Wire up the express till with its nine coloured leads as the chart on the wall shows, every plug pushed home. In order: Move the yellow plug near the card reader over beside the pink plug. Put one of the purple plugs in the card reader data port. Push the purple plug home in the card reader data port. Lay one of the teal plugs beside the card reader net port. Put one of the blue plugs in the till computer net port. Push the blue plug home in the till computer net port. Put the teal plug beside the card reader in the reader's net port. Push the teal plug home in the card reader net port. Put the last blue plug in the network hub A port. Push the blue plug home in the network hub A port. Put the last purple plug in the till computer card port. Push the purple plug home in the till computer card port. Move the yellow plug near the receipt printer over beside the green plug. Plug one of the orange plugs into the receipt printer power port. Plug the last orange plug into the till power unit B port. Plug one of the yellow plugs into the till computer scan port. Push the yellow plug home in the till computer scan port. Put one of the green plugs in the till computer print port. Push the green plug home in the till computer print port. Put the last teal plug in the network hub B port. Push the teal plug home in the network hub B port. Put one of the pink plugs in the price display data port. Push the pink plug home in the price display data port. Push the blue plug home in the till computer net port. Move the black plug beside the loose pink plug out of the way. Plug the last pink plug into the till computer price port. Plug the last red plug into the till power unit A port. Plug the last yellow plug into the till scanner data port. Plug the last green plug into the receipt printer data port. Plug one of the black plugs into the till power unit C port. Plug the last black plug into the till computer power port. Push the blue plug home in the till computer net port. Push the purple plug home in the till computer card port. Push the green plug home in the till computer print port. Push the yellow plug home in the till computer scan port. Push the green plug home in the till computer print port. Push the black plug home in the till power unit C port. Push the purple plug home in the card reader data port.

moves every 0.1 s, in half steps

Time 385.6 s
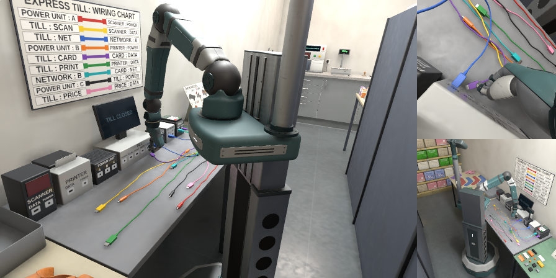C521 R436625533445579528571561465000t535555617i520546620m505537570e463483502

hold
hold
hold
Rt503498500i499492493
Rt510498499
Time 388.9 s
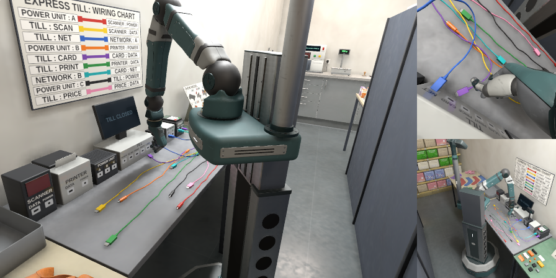C521 R441620523446580527571561464000t553553613i520535607m505537570e464476497

hold
hold
hold
Rt494500502i501506508
Rt500501500
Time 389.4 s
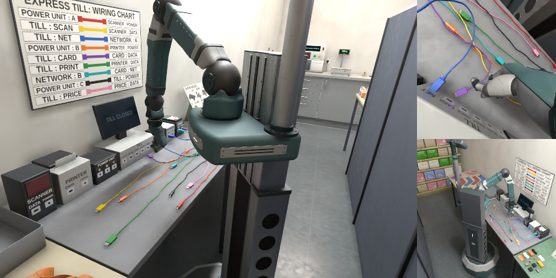C521 R441620522446580527571560464000t552553614i520536609m505537570e464476497

Ri501506507
Ri500506506
Rt502500499
hold
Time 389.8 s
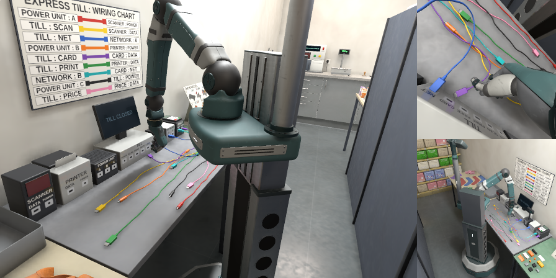C521 R441620522446580527571560464000t553553613i520544618m505537570e464476497

hold
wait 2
Ri501507505
hold
Ri501507505
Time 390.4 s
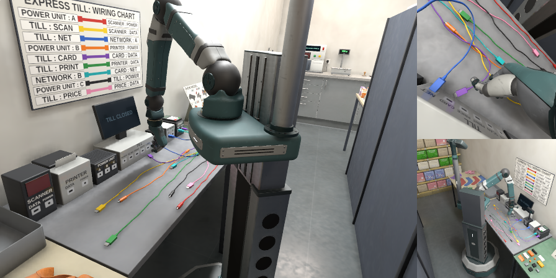C521 R441620522446580527571560464000t554553613i521551623m505537570e464476497

Ri500504502
Ri500502501
hold
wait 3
R490514509500508500500
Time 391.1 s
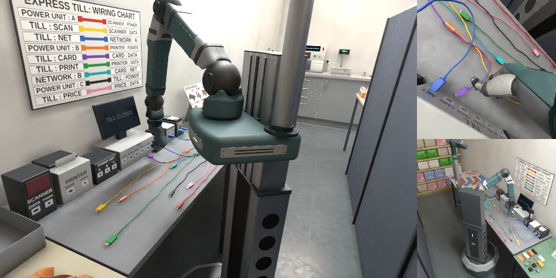C521 R441620523446580527571560464000t554553613i521554625m505537570e464476497

R479528516500514500500
R476534518500514500500
R479532516500512500500
R488528509
